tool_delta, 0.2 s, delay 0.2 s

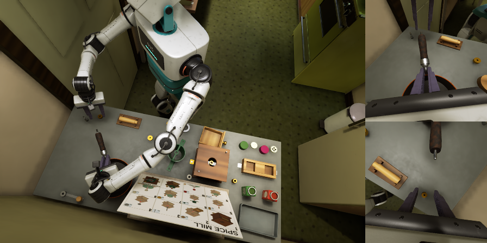R -416 955 409, -10 99 -14, -95 -14 -29, 53. L -334 953 176, -25 74 62, 93 0 37, 11. Base. Camera 1866, 5 93 37, 100 -5 0

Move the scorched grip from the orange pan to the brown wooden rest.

R585483448461522472500 L501501499500501500489 B500500500
